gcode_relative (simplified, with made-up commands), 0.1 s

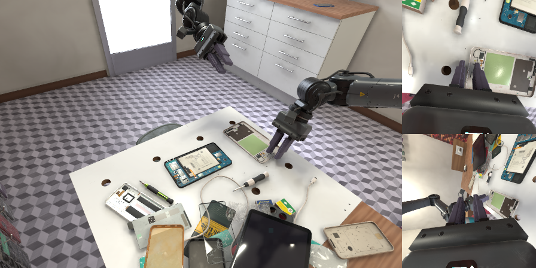R 282 -100 237, 16 92 -34, 36 -38 -85, 22. L 228 116 24, 44 0 -90, 0 -100 0, 21. Camera 723 353 520, -47 -58 -66, -80 60 5

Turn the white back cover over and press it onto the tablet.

T2 G91 G1 X0.0 Y0.0 Z-2.2
